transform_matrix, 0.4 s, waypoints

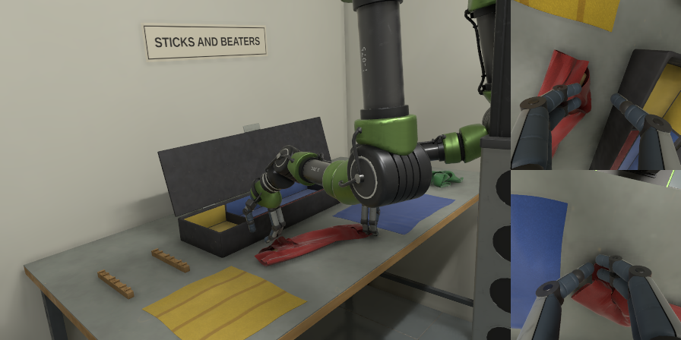R 315 -170 816, 0 0 -100, -27 96 0, 3, tips 0 -11 145, 12 8 146, -12 8 146. L 475 125 870, 24 1 -97, 96 15 24, 42, tips 0 30 146, 12 -29 146, -12 -29 146. Base. Camera -289 822 1295, 72 -65 -24, -68 -73 -8
right matrix: -0.962 -0.274 -0.002 0.315 -0.274 0.962 0.004 -0.170 0.000 0.005 -1.000 0.816; gripper: 0.003; thumb: 0.000 -0.011 0.145; index: 0.012 0.008 0.146; middle: -0.012 0.008 0.146
left matrix: -0.147 0.959 0.242 0.475 0.989 0.150 0.008 0.125 -0.029 0.240 -0.970 0.870; gripper: 0.042; thumb: 0.000 0.030 0.146; index: 0.012 -0.029 0.146; middle: -0.012 -0.029 0.146
base: 0.000 0.000 0.000

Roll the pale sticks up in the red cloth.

right matrix: -0.962 -0.274 -0.003 0.315 -0.274 0.962 0.005 -0.170 0.001 0.006 -1.000 0.815; gripper: 0.004; thumb: 0.000 -0.012 0.145; index: 0.012 0.009 0.146; middle: -0.012 0.009 0.146
left matrix: 0.085 0.936 0.341 0.476 0.996 -0.092 0.005 0.126 0.036 0.339 -0.940 0.850; thumb: 0.000 0.030 0.145
